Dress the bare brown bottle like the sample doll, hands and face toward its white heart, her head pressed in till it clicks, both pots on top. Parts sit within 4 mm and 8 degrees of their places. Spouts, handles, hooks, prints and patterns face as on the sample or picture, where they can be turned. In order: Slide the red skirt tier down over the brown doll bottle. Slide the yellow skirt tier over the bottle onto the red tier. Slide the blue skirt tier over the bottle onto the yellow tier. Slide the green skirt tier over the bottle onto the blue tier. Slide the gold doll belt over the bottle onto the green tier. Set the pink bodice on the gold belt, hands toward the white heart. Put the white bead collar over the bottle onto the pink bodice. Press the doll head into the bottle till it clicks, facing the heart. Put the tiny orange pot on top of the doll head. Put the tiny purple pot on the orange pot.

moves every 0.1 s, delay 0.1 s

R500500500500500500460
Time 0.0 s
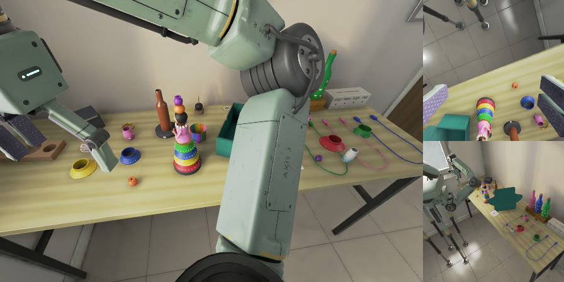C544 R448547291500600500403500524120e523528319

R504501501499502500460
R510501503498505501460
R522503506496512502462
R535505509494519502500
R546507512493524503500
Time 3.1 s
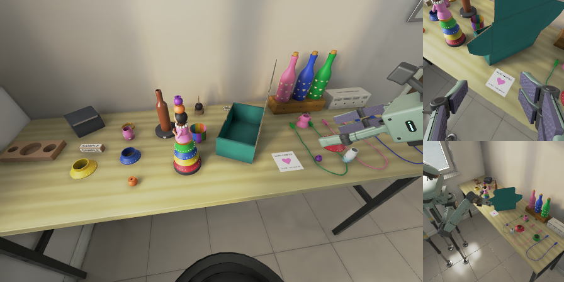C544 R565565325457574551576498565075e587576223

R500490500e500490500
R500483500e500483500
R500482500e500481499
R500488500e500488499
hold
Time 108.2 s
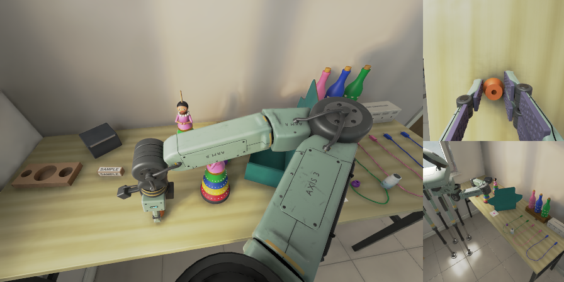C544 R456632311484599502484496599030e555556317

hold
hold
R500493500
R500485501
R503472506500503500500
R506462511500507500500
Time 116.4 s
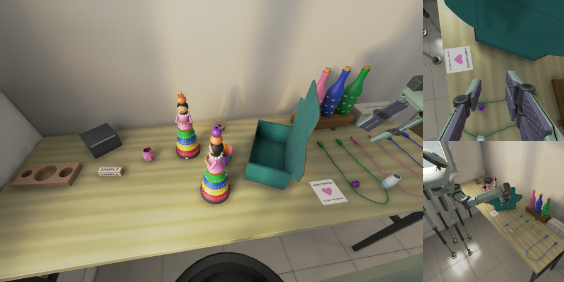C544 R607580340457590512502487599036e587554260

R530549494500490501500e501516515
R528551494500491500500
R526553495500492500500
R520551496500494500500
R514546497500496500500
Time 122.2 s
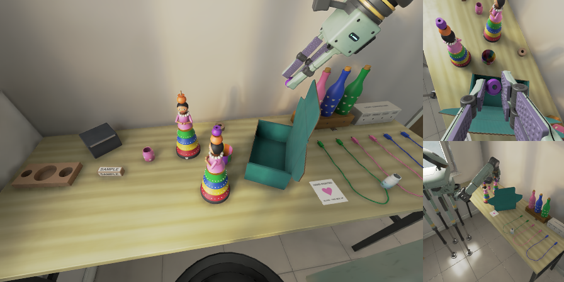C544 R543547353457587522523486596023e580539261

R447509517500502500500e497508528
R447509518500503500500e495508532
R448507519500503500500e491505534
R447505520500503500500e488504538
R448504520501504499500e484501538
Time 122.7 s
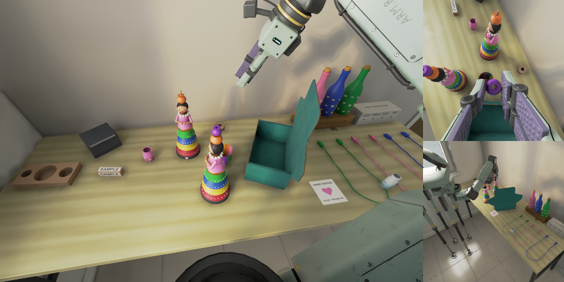C544 R515550362459588524527487595023e578542277

R447503520501504499500e481502540
R447504521500504500500e477501540
R450506521500504500500e476504539
R453511519500504500500e477507535
R461516515501504500500e481505526
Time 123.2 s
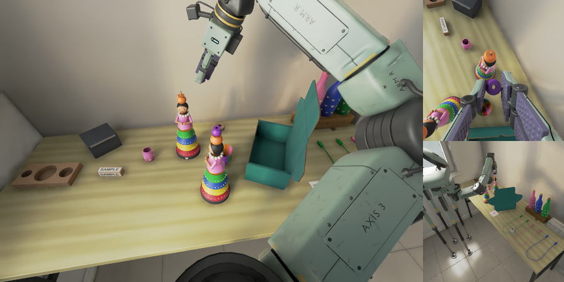C544 R488553373462589526533487593023e567543298

R475517510e489504515
R489514505e497504506
R498508501500501500500e501504502
Re501502500
R500500500500500500500
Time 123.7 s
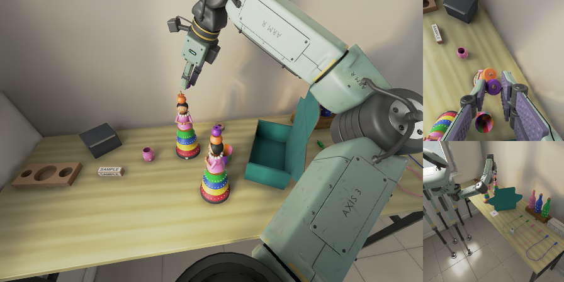C544 R479560377463588528537486592023e562546305

hold
R500500500
R496501502
R491501504
R487503505
R486505505
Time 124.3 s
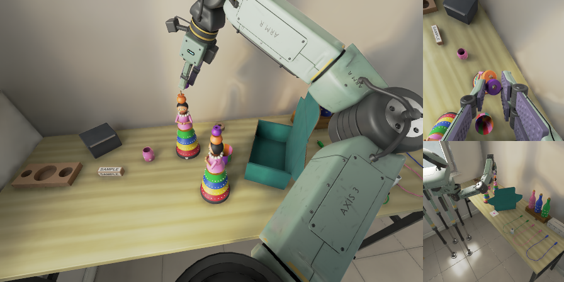C544 R477560378463588528537486592023e561546307

R491507503
R497508501
R500508500
R501508500
R500509500
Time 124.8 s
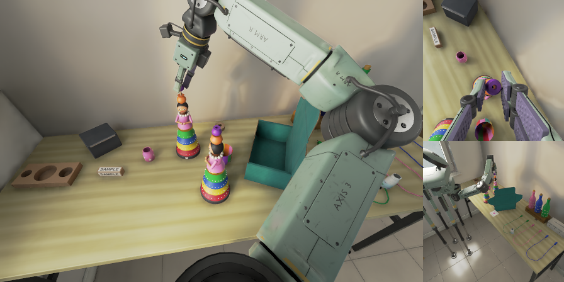C544 R473563379463588528537486592023e559546309

R500510500
R500507500
hold
hold
R500500500500500500513
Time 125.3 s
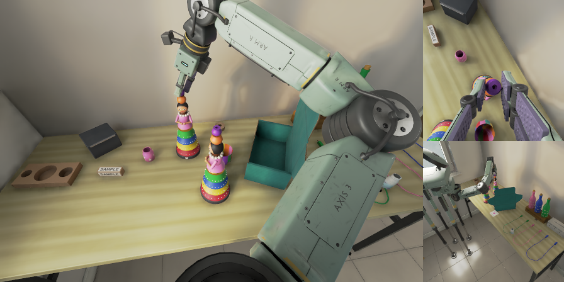C544 R473567379463588529537486592023e560548309

hold
hold
hold
hold
hold
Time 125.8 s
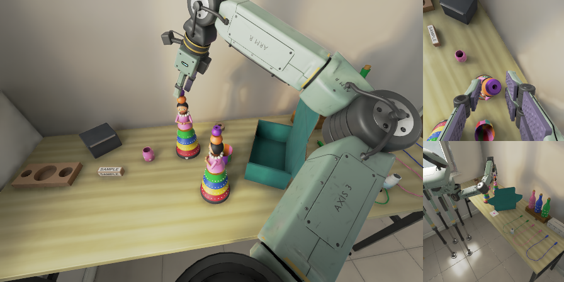C544 R473567379463588528537486592036e560548308

R501497500
R502492499
R505482497500500500534
R509470496
R512462496e495488498
R513459495e493494503
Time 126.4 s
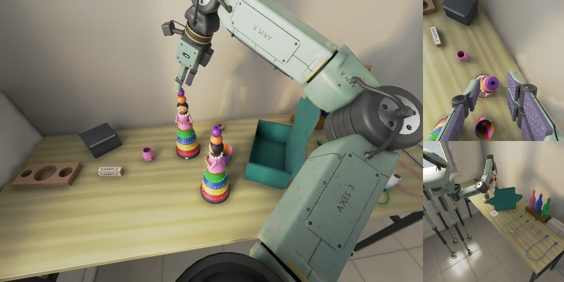C544 R476560378463588528537486592042e560545307

R510466496e493495504
R507477497
R504487499
hold
R500499500
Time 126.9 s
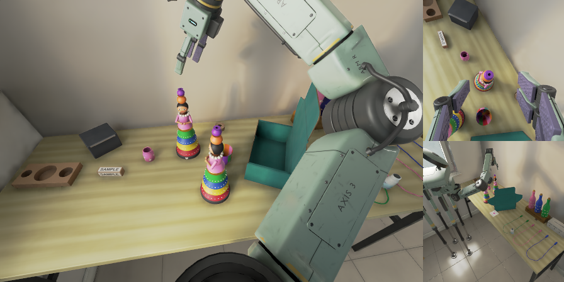C544 R480545376463588528537486592070e557542308

hold
hold
hold
hold
hold
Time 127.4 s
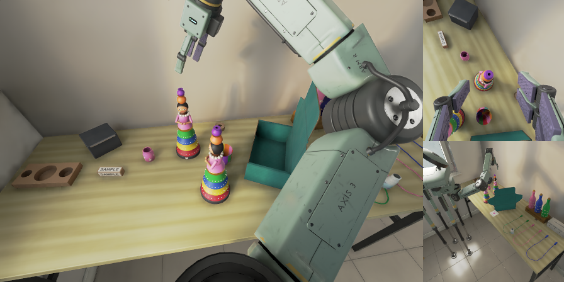C544 R480545376463588528537486592070e557542308

hold
hold
hold
hold
hold
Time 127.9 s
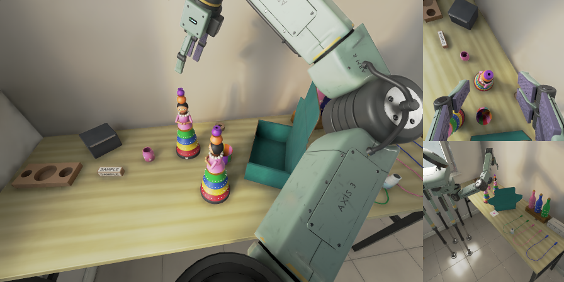C544 R480545376463588528537486592070e557542308

done
